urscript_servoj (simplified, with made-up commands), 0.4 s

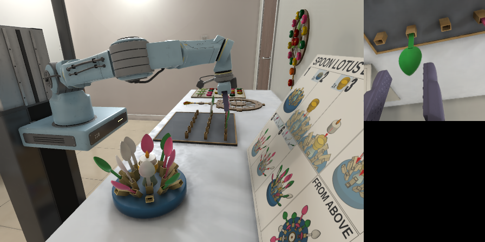R joints 31 81 91 86 126 -105 -91, 663 75 117, 13 0 -99, 0 100 0, 40. Torso joints 519. Camera 663 -674 315, -21 92 -33, 98 21 -4
servoj([0.5357, 1.4144, 1.5825, 1.5073, 2.1953, -1.8342, -1.5869])
rq_move(113)
set_torso([0.519])

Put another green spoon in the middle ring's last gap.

servoj([0.5319, 1.4992, 1.5602, 1.5009, 2.0947, -1.7952, -1.6158])
